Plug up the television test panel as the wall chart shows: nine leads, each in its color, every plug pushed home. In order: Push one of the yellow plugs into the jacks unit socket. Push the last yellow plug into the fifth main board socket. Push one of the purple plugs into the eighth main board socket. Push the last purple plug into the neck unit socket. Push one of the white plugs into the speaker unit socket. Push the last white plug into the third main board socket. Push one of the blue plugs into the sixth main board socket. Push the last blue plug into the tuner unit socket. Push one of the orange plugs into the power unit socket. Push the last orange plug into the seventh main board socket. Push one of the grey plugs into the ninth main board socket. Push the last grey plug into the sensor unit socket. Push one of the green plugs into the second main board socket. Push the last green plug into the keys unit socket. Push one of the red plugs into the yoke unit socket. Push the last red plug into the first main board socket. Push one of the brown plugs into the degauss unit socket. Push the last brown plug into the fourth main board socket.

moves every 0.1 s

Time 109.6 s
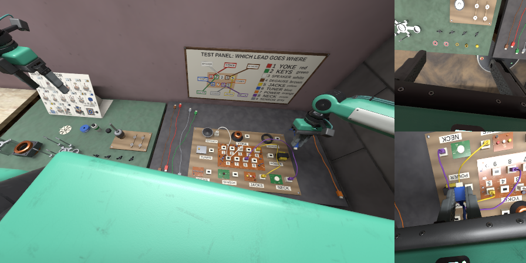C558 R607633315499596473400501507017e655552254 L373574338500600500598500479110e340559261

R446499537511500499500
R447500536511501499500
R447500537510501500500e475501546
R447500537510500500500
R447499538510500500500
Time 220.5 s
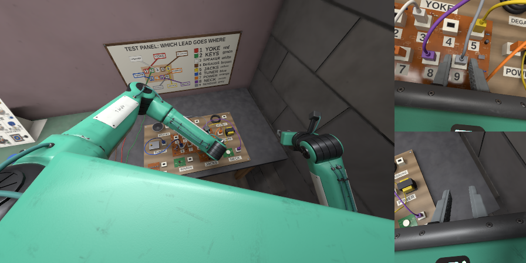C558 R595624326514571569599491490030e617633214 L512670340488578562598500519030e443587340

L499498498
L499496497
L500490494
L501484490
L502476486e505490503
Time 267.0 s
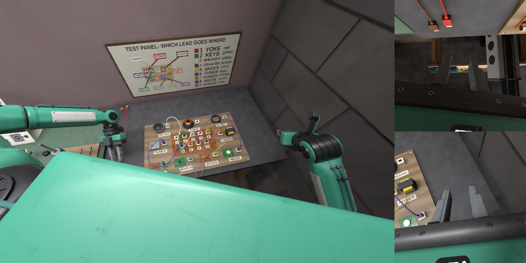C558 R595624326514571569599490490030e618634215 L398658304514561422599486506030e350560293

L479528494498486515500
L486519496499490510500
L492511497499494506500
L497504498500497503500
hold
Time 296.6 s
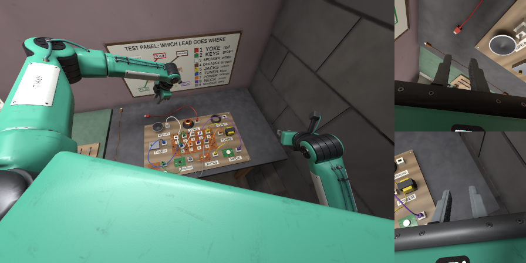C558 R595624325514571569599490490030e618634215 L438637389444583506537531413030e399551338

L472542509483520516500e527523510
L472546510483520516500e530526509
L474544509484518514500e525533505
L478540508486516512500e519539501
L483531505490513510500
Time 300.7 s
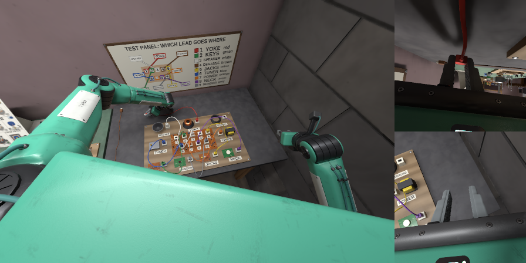C558 R595624325514571569599491490030e617634214 L413670393425566502494496400017e406575338

L513463491491508490500e476466499
L516459489488511486500e470465495
L517457487486513483500e466467491
L518456485485513482500e468470489
L520456484485514482500e472473488
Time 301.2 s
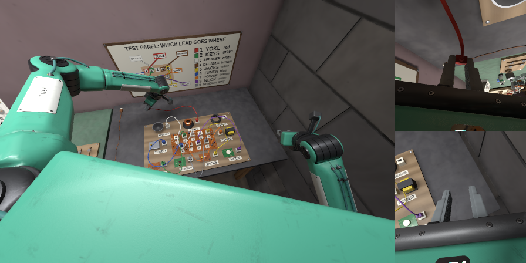C558 R595624325514571569599491490030e618634214 L422650387444583500470480407017e392560335

L522458483485514483500e478477489
L523461481485514482500
L525464479485514482500
L527466477485514482500
L530471475484514482500
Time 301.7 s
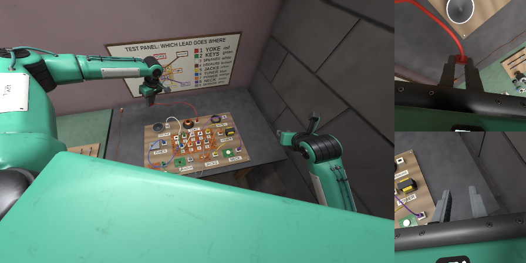C558 R595625325514571569599490490030e617634214 L435632377471595488440472425017e381552328

L532476473484514482500
L533483472485514482500e498500500
L533489471485515482500e501504501
L533498471485515482500e504508503
L533507470485514482500
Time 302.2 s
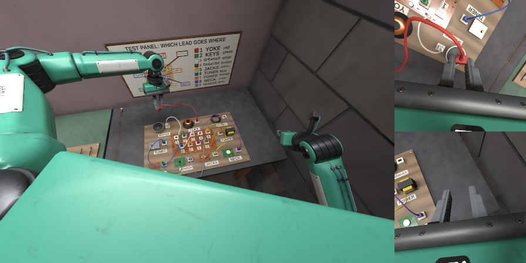C558 R595624326514571569599491490030e618634214 L453626361497593464413480455017e380553328

L531515471485514482500
L529521473485514482500
L525526476486513483500
L521528480488511486500
L515530484491508489500e514523505
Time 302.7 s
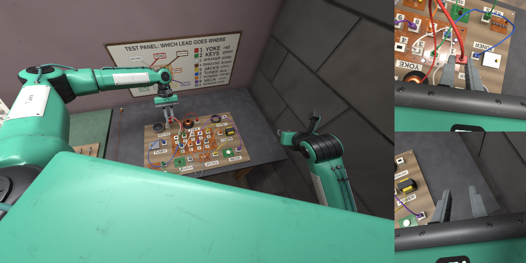C558 R595624325514571569599490490030e618634214 L465638350510582443403496477017e385565330

L510530489495505493500e511519503
L505530493498503496500e509516502
L502530496
L500529499500500500500
L499529499
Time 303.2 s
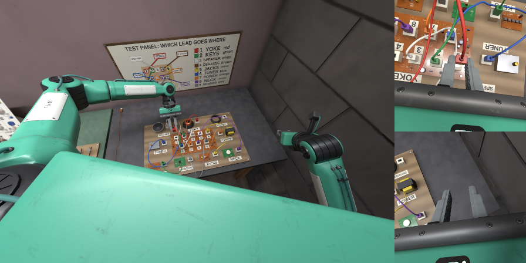C558 R595624325514571569599491490030e617634214 L467656348512579440402500480017e391575331

L499526499
L499522499
L500516499
L500510499e506503502
hold
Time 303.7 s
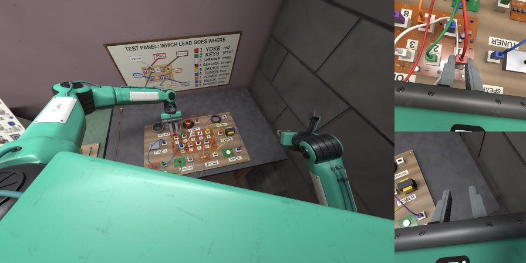C558 R595624325514571569599490490030e617634214 L467664348512579440402500480017e393579331

hold
L500500499
hold
hold
L500501499
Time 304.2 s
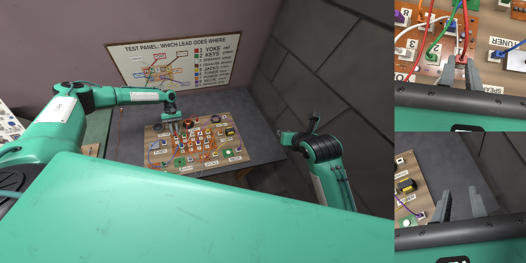C558 R595624325514571569599491490030e617634214 L467664348512579440402500480017e393579331

L500503499
L500505498
L500505498
L500505499
L500504499
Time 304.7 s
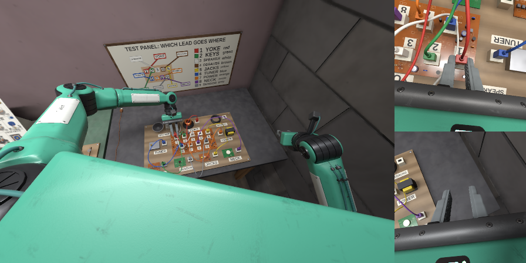C558 R595624325514571569599491490030e617634214 L467667348512579440402500480017e394581331

L500504499
L500505499
L500505499
L500505499
L499507499
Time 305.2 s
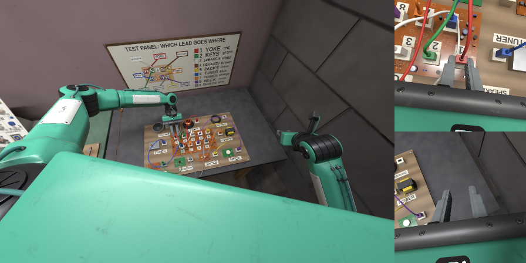C558 R595624326514571569599491490030e617634214 L467669348512579440402500480017e395582331

L499508499
L499509498
L499510498
L499509498
L499511498
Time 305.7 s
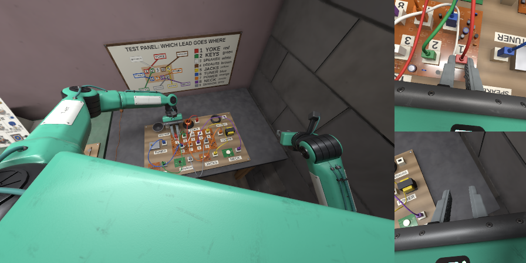C558 R595625326514571569599491490030e617634215 L467671349513578439402501480017e396583332

L499500499500500500500
L499500499501500500500
hold
hold
hold
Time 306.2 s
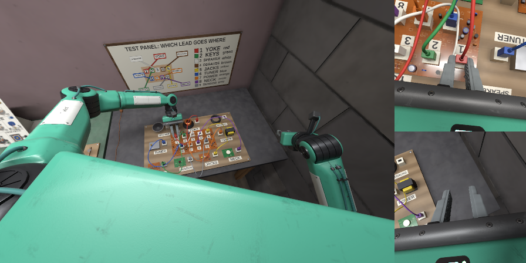C558 R595624326514571569599491490030e617634214 L467671348513579439402501481017e395583331

hold
L499499498
hold
L499498499
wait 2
L499498499500500501513
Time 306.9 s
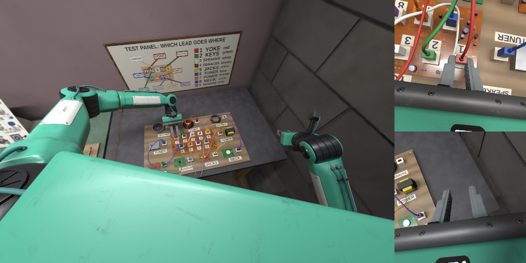C558 R595624325514571569599491490030e617634214 L467671348513579440402501480017e395583331

hold
hold
hold
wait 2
L500498500
L500495501
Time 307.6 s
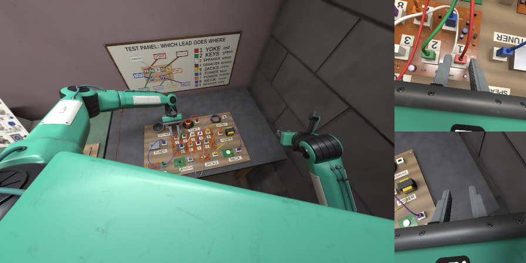C558 R595624325514571569599491490030e617634214 L467670348512579440402500480030e395583331

L499489505
L498482509
L497474513
L496467516e499482505
L495464518500498502500
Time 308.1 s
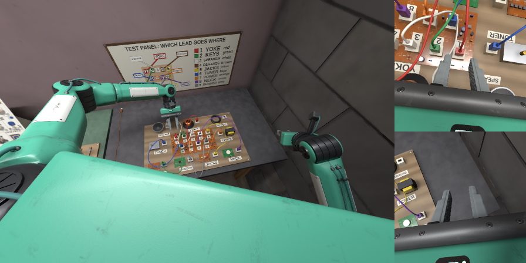C558 R595624325514571569599491490030e617634214 L465658355512579440402500480030e394578332

L495465516499494505500
L494470510498490510500
L494476504497486514500
L494482499496482517500
L494486496495480520500e502488503
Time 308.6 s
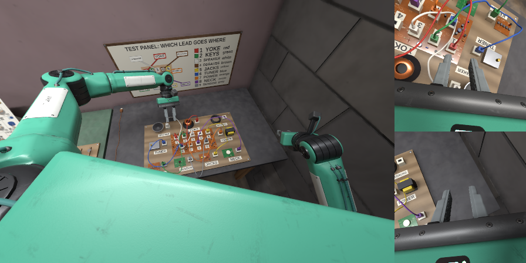C558 R595624325514571569599491490030e617634214 L462645359509578439412477458030e393570333

L493487495495479521500e503487504
L493486493496478521500
L492484492496478521500
L490481491495479521500
L489480491495479521500
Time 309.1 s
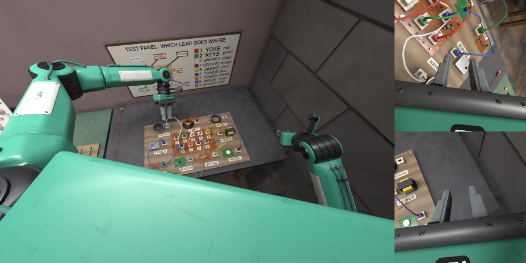C558 R595625325514571569599491490030e617634214 L457636355504575434455442432030e390562333

L489479490496478521500e493485498
L486480488496478522500e490483496
L482483484495478522500e489485495
L477487480495478521500
L472491477495478521500
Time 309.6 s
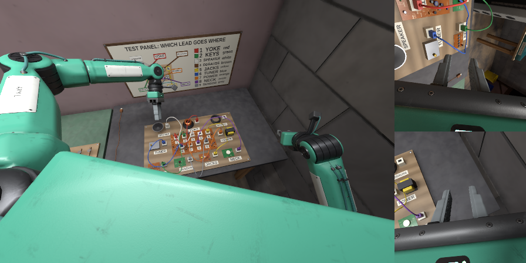C558 R595624325514571569599491490030e617634214 L449629347503571430503430429030e383555330

L467496473495478521500
L464498470495479521500
L462501468495479521500e470493475
L460505467495478521500e471494474
L458511466495478521500
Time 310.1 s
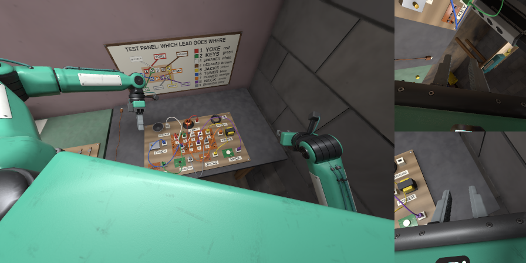C558 R595625326514571569599491490030e617634214 L429630332505567426555436447030e368552317

L457517465495479521500
L457521464495479521500
L457524464495479521500
L457526464496480521500
L457528464496480521500
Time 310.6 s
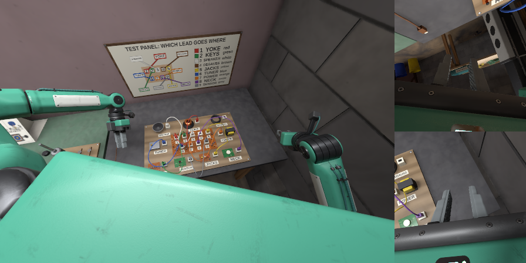C558 R595624326514571569599490490030e618634214 L407643314510563423590461480030e353554299

L458531465496479521500e482511466
L460535467496479520500e486512471
L463536470496481519500
L470534475497484517500
L478528481498487514500e498509493
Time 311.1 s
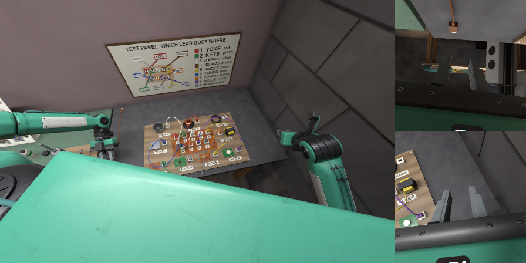C558 R595624326514571569599490490030e618634215 L388661299516561423599493515030e347559287

L485520486498491510500
L491511492499495505500
L497504497500498502500
hold
hold
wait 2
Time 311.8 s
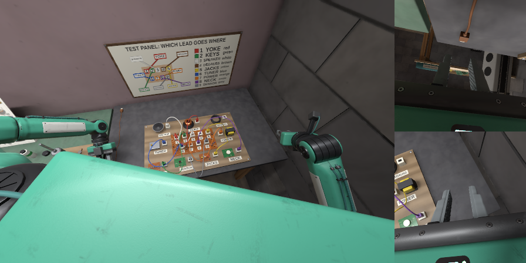C558 R595625326514571569599490490030e618634214 L384666297517561423598501522030e347561285

L501498499
L502498499
hold
hold
hold
L501503496
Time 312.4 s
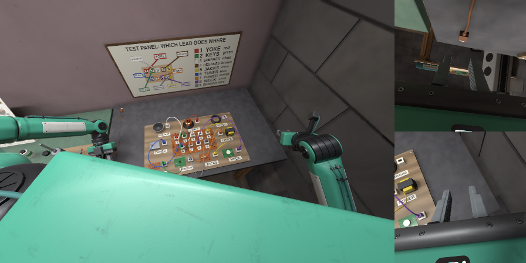C558 R595625326514571569599490490030e618634214 L385666296517561423598501522030e347561286

L502508492
L504514486501501500500
L506519483
L505520484
L504518487
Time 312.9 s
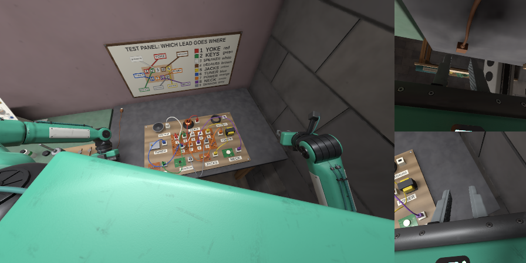C558 R595625326514571569599490490030e618634215 L387674290516562423598500521030e348564287

L502513491
L502509495
L501506497
L501505498
L501503498
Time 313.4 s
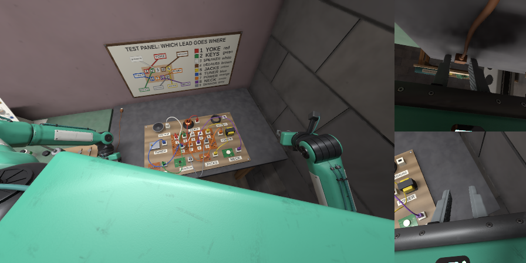C558 R595625326514571569599490490030e618634215 L387679288517562423598500521030e349567289

L501501499500501499500
hold
L500500499500500500500
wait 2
L501500499500500501470
hold
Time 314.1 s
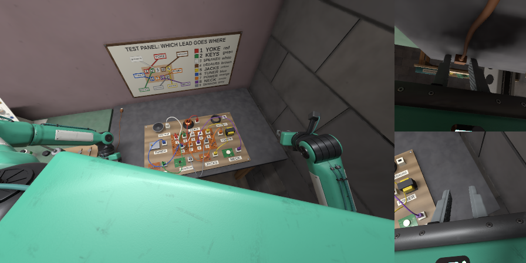C558 R595625326514571569599490490030e618634215 L387679288517561423598500521022e349567290

hold
L499500498
L499500498501500500500
hold
hold
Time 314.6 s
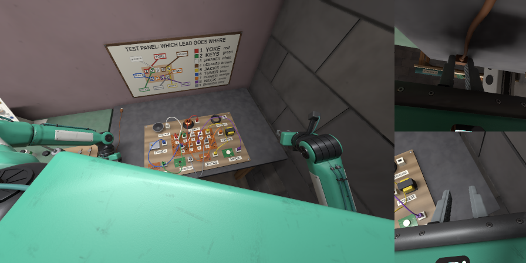C558 R595625326514571569599490490030e618634214 L387679288517562423598499521017e349567289

L499497499
L500492500
L502483503501500500500
L504474505502500501500
L509464509505500501500
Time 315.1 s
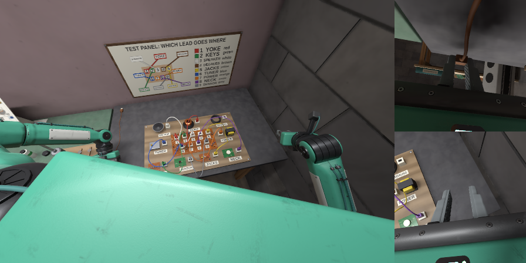C558 R595625326514571569599490490030e618634214 L388673289516563424598500521017e347563286

L513456511508500501500
L517449514510500502500
L521445516512500502500
L526447519512500502500
L530453522512499503500
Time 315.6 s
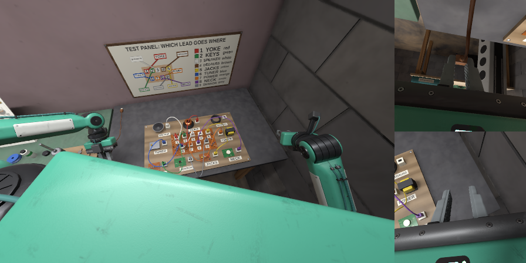C558 R595625326514571569599490490030e618634215 L397648298513577438598499520017e341554271

L536461527513500503500
L542468530513500502500
L547473534513500502500
L550477536513500502500
L551480536513500502500
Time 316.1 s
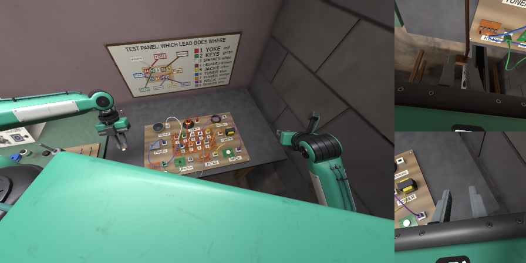C558 R595625326514571569599490490030e618634215 L418631314509590458598500520017e345555281

L552482537513500502500e523500551
L552486537513500502500e528499553
L552489538513500503500e532498554
L552494537512500503500e535500552
L553497538513500502500e541499551
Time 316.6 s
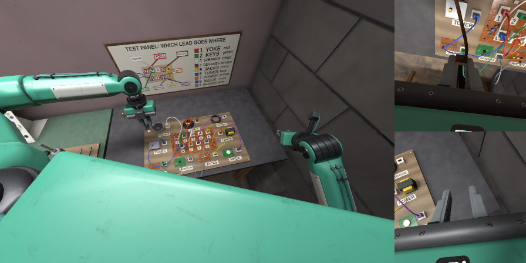C558 R595624326514571569599490490030e618634215 L445625334504598479598500520017e360555308

L553500539513500502500
L553500539513500502500
L553500538513500502500
L553499539513500502500
L553499538513500502500e553499533
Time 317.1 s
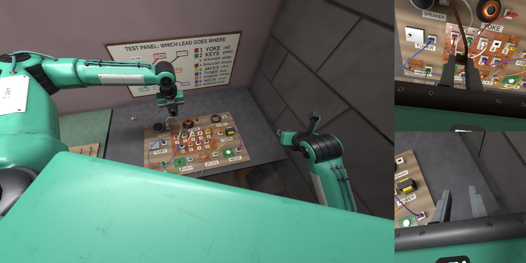C558 R595624326514571569599490490030e617634214 L473624354500600501598500520017e384555331

L553499537513500502500e557498530
L554499534514500502500e558497526
L555500531514500503500e558499522
L557499527515501503500e563499519
Re500500502 L559500524515501503500e565501514
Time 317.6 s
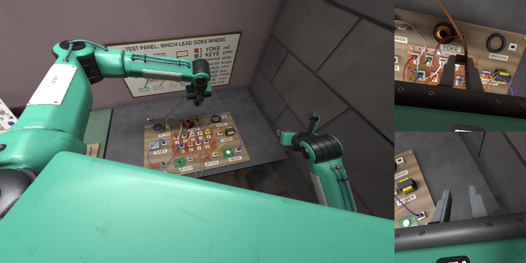C558 R595623325514571569599491490030e617633215 L505623373494596527598500520017e422552345

L559503522516500503500e567502510
L558507520517500503500
L555516519517501503500
L552521519517501503500
L545528516515500503500e558520491
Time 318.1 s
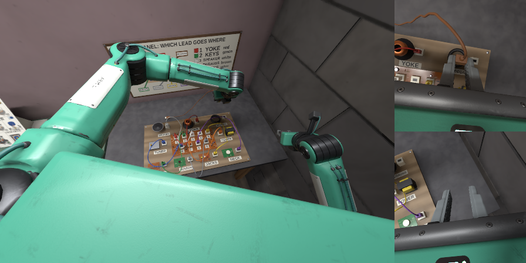C558 R595624325514571569599491490030e617634214 L532630383489586550598500520017e449558346

L537530513512500502500e552521489
L525531509508501501500e536524489
L514532506506501501500e525524490
L504531503e516521492
L499532500e510521493
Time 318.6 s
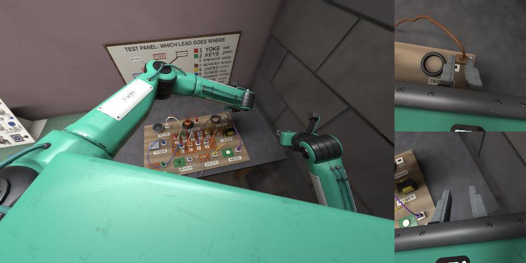C558 R594625325514571569599491490030e617634214 L546646387488578562598500520017e467568340

L497530500e507520494
L498529499
L498526499
L498522499
L498516499
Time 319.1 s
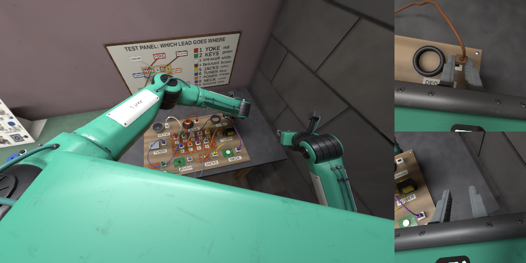C558 R594624325514571569599491490030e617634214 L545662387487578562598500520017e470579337

L498510499
hold
L499500499
hold
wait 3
L497499499
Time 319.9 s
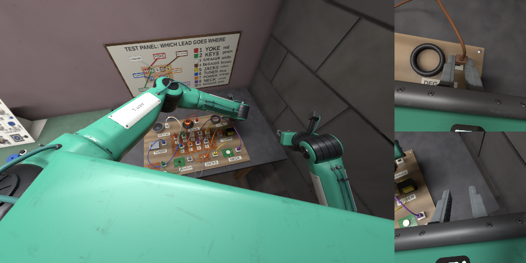C558 R594624325514571569599491490030e617634214 L545663387487578562598500520017e470579337

hold
hold
hold
L499500499
L498502499
L498504499
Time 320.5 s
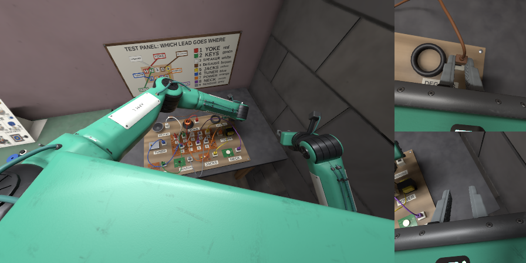C558 R594624325514571569599491490030e617634214 L545664387487578562598500520017e470580337

L497505500
L498505499
L498504499
L499504499
L499504499e505502497
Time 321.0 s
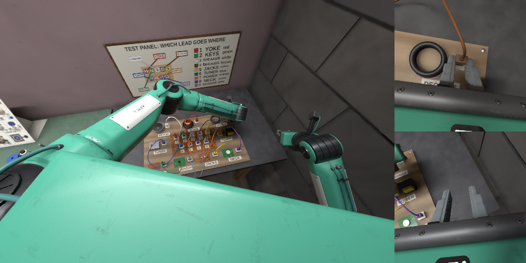C558 R594624325514571569599491490030e617634214 L544668388487578562598500520017e470582336

L499504499e505501497
L499504499
L498505499
L498505499
L498507499
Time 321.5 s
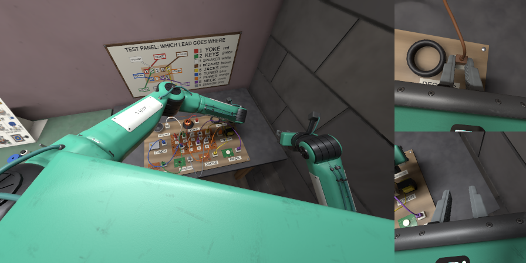C558 R594625326514571569599491490030e617634214 L545670388488577562598500520017e471583335

L498509499
L498509499
L498510499
L498510499
L498511499
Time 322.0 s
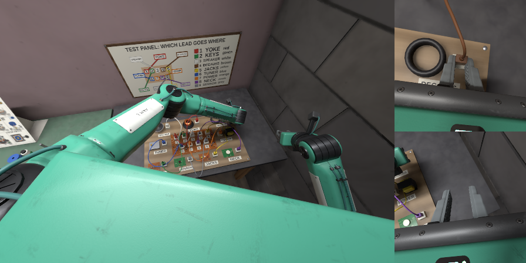C558 R595625326514571569599491490030e617634215 L545672388487577563598500520017e473585335

L498512500
L498500500499500500500
hold
hold
hold
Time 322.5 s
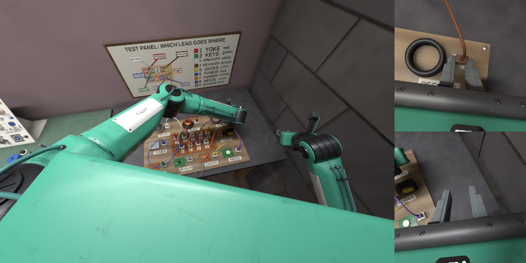C558 R594625326514571569599491490030e617634214 L545671388487577562598500520017e472584334

hold
hold
L498500500499500500500
hold
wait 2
L498500500500500500513
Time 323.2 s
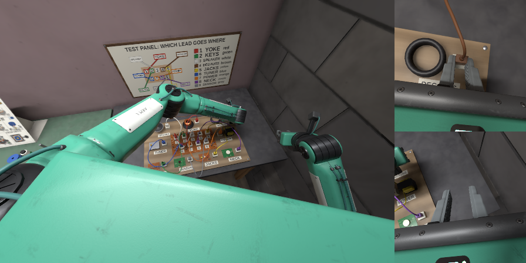C558 R594625326514571569599491490030e617634214 L545671388488578562598500520017e472585335

hold
hold
hold
hold
hold
